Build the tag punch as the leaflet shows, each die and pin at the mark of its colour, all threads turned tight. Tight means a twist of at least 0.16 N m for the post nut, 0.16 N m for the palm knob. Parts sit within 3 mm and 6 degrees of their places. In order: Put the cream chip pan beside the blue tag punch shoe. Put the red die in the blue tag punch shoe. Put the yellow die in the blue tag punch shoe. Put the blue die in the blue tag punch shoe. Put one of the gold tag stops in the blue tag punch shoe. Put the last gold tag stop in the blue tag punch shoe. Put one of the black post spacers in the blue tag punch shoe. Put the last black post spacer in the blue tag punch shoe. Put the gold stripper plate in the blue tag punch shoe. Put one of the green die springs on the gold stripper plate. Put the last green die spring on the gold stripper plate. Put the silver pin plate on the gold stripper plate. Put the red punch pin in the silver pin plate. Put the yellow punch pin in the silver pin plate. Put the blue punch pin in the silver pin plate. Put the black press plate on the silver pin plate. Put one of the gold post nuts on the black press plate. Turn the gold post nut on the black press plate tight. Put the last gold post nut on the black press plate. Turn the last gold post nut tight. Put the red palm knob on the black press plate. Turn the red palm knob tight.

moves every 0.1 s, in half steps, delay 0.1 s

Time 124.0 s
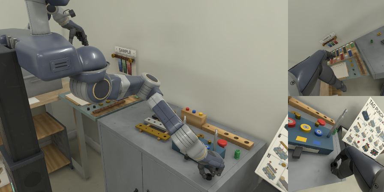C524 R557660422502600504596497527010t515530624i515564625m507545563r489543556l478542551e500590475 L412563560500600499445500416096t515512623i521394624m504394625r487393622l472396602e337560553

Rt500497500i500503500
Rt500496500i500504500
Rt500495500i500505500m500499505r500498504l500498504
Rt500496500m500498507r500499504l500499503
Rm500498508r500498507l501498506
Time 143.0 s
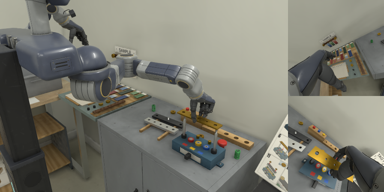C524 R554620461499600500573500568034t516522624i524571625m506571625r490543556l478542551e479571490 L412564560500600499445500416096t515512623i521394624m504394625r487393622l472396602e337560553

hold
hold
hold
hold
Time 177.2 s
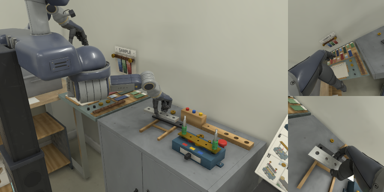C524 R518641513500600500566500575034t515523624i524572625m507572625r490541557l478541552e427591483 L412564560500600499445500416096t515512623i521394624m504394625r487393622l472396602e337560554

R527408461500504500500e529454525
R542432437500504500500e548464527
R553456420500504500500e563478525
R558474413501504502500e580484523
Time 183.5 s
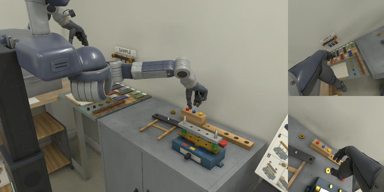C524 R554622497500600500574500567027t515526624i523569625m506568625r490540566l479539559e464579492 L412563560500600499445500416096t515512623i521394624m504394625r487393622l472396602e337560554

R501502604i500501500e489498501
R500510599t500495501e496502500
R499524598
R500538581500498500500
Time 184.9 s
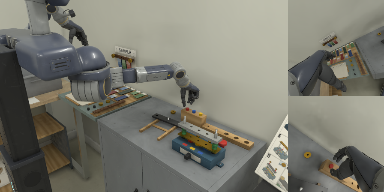C524 R555637532500600500574500568030t515524625i523569625m506569625r490540566l478539560e463585491 L412563560500600499445499416096t515512623i521394624m504394625r487393622l472396602e337560553

hold
R501506497
R503512496
R502518495
R500522496
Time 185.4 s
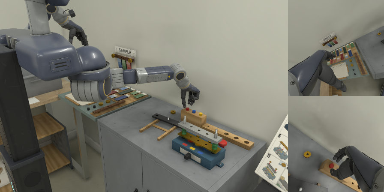C524 R555638532500600500574500568030t515524625i523569625m506569625r490540566l478539560e464586491 L412563560500600499445500416096t515512623i521394624m504394625r487393622l472396602e337560553

R501520497e504504498
R501516497
R501510497
R500508496
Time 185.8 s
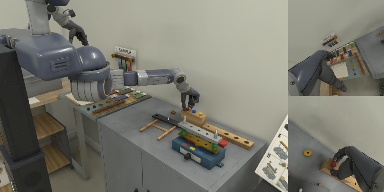C524 R555643532500600500573500568030t515524625i523569625m506569625r490540566l478539560e464587490 L412563560500600499445500416096t515512623i521394624m504394625r487393622l472396602e337560553

hold
hold
Rt500506500i500497500m500496500
Ri500496500m500495500
Rt500506500i500496500m500495500
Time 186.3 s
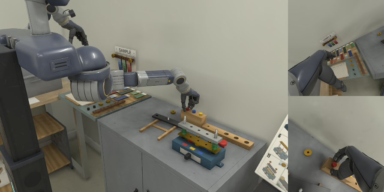C524 R555644532500600500573500568029t515525625i523569625m506568625r490540566l478539560e464588490 L412563560500600499445500416096t515512623i521394624m504394625r487393622l472396602e337560553

Rt500505500i500496500m500495500
Rt500505500i500496500m500495500
Rt500505500i500496500m500495500
Rt500505500i500495500m500495500
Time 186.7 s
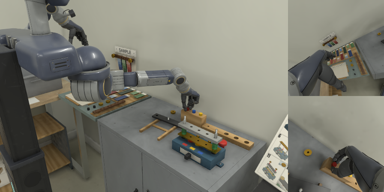C524 R555644532500600500573500568016t515532625i523564625m506562626r490540566l478539560e464588490 L412563560500600499445500416096t515512623i521394624m504394625r487393622l472396602e337560553

Rt500501499i500495500m500499499
R499500498i500495500
Rt500509497i500498499m500496498r500500499l501500499
Rt501516496i499497498m500493498r500500497l501500497
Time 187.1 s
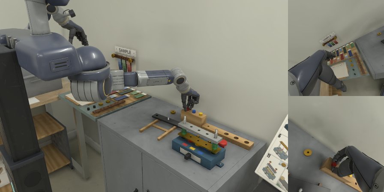C524 R555644532500600500574500568013t515532625i524560626m506560625r490540566l478539560e464588490 L412563560500600499445500416096t515512623i521394624m504394625r487393622l472396602e337560553

Ri499497498
Ri499495498r500500497
Ri499494498m500493497r500500497l501500497
Rm500492497
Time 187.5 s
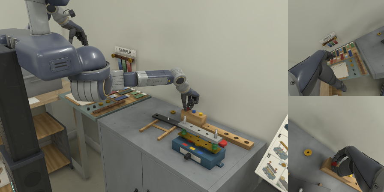C524 R555644532500600500573500568010t515535625i524561625m506559626r490540564l479539557e464588490 L412563560500600499445500416096t515512623i521394624m504394625r487393622l472396602e337560553

Rr500500497
Rr500500497l500500498
R501496497
R501486497t501514495i499493498r500501497l500500498
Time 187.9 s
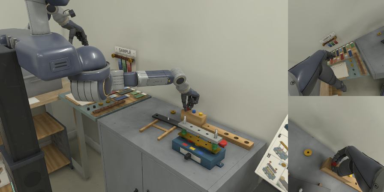C524 R555644532500600500574500568010t515535625i524561625m506559626r491540559l479539554e464588490 L412563560500600499445500416096t515512623i521394624m504394625r487393622l472396602e337560553

R499470498m499492496l500501498
R498446496t502515495
R498428492i498493498r499501499e496464509
R497422472e494460510
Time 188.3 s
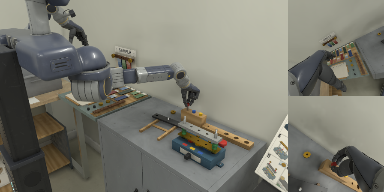C524 R555635532500600500574500568010t516535625i524560625m506559625r491541557l479540552e464585491 L412563560500600499445499416096t515512623i521394624m504394625r487393622l472396602e337560553

R493426447t501513496i498494498m500494498r499501499l500501499e486466507
R492444421r500501499e487478505
R491462401t501515495i499492497m500493497e490486503
R487476394t501517494i499491497m500491496r500501499e492490502
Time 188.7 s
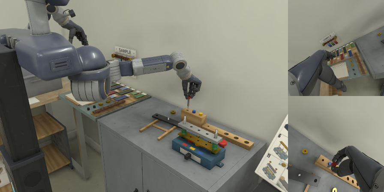C524 R554621519500600500574500568010t516535625i524561625m506559626r490542556l478541551e461578493 L412563560500600499445499416096t515512623i521394624m504394625r487393622l472396602e337560553

R486482392t501518494e496490502
R488484391e507494501
R488484391e516494501
R489484390e525492500
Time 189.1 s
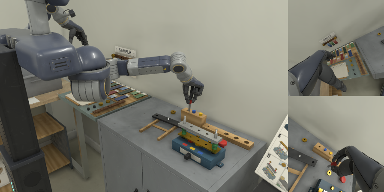C524 R551617496500600500574499568009t516535625i524560625m506559626r490543556l478541551e460576493 L412563560500600499445499416096t515512623i521394624m504394625r487393622l472396602e337560553

R489486393e538488498
R490490404
R491496419
R494502442
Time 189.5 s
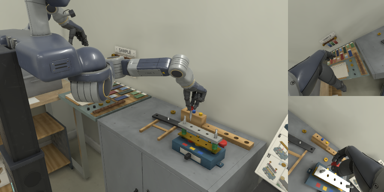C524 R548614474500600500574500568009t516535625i524560625m506558626r490543556l478541551e467574493 L412563560500600499445500416096t515512623i521394624m504394625r487393622l472396602e338560554

R496508463t500515495i498492497m500493497
R499508480t500512496i498493498m500494497
hold
hold
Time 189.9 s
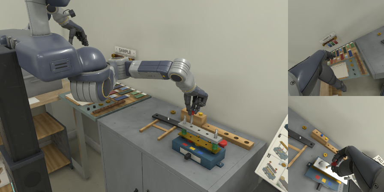C524 R547616467500600500573500568010t516535625i524560625m506559626r490543556l478541551e471575492 L412563560500600499445500416096t515512623i521394624m504394625r487393622l472396602e337560554

hold
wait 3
R497502495504500495500
R496504493507500492500
R497512495
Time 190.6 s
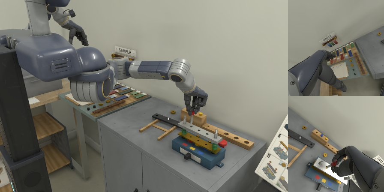C524 R547616468500600500573500568010t516535625i524560625m506559625r490543556l478541551e471575492 L412563560500600499445500416096t515512623i521394624m504394625r487393622l472396602e337560554

R500518496
R501524497e494508501
R501526497e494506501
R501530497
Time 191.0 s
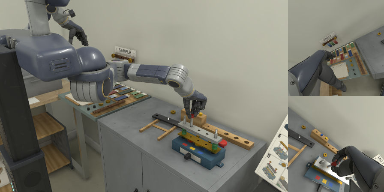C524 R547620467503600503574496568010t516535625i524560625m506559625r490543556l478541551e470577492 L412563560500600499445500416096t515512623i521394624m504394625r487393622l472396602e337560554

R501532497
R501530497
R498526496
R498514496499502498500
